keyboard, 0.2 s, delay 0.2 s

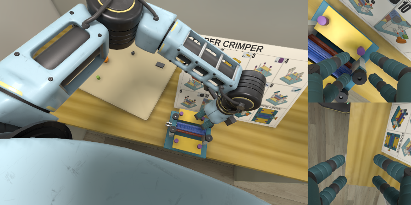R 410 293 80, 0 100 0, 9 0 100, 40, tips 19 -28 131, 19 28 131, -19 28 131, -19 -28 132. L 189 498 186, -3 100 8, 91 0 42, 27, tips 19 22 131, 19 -22 131, -19 -22 131, -19 22 131. Base. Head 19 63. Camera 598, 0 89 45, 100 0 0

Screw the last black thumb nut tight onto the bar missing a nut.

R> x1 L> f1 q2 x14 thumb 0 -2 -1 index 0 3 -1 middle 0 2 0 ring 0 -3 -1
